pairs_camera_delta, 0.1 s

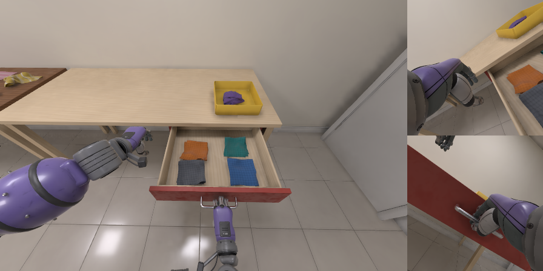R 54 278 549, -1 -5 100, -1 -100 -5, 0, tips 14 45 121, 22 53 124, 3 53 123, -12 51 121. L -216 37 523, 0 41 91, 0 91 -41, 40, tips 15 -19 125, 21 -75 125, 4 -74 126, -12 -75 122. Base. Head 0 48. Camera 1291, 0 -67 -74

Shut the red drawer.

R: position x=+0 y=-9 z=+6 rotation rx=+0.0 ry=+0.1 rz=+0.1 grip=+12 thumb thumb_x=+0 thumb_y=-13 thumb_z=+3 index index_x=+1 index_y=+8 index_z=+2 middle middle_x=-1 middle_y=+6 middle_z=+2 ring ring_x=-1 ring_y=+7 ring_z=+0 | L: position x=+0 y=+0 z=+0 grip=+1 thumb thumb_x=+0 thumb_y=+0 thumb_z=+0 index index_x=+0 index_y=+0 index_z=+0 middle middle_x=+0 middle_y=+0 middle_z=+0 ring ring_x=+0 ring_y=+0 ring_z=+0
